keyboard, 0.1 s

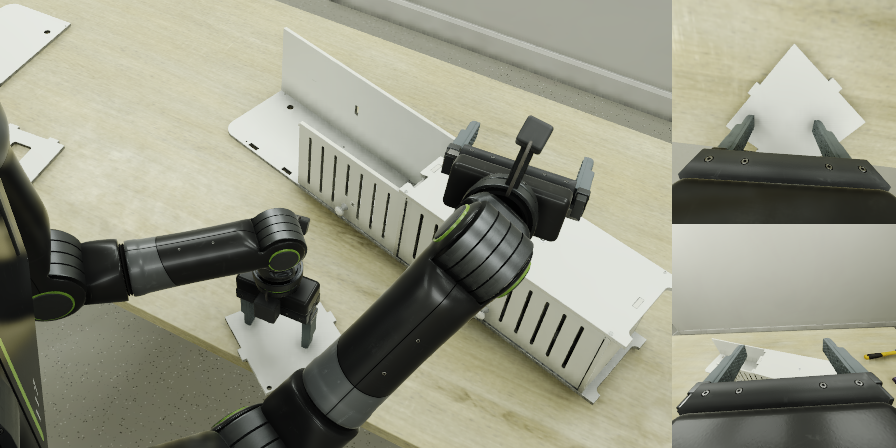R 230 611 628, 38 29 88, 92 0 -40, 110. L -30 1076 711, 1 100 1, 91 0 -41, 84. Camera 1096, 4 76 65, 100 -5 0

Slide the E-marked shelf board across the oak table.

L> a13 r1 w1 i2 e3 l1
